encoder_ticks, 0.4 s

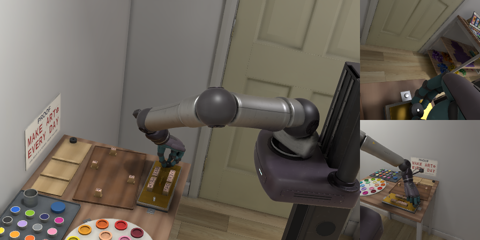R joints -33 73 -56 100 33 60 111, 412 -137 34, 0 -1 -100, -81 -58 0, 16, tips 11 32 123, 25 62 125, 5 64 125, -11 43 55, -22 42 51. Torso joints 728. Base. Camera 532 1217 1005, -9 -86 -51, -99 2 14
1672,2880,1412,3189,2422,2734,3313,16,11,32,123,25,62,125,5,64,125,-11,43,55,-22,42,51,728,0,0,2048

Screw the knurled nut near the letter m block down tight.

1740,2895,1408,3124,2475,2873,3457,1,21,62,110,20,45,118,5,48,118,-10,42,56,-21,41,51,728,0,0,2048
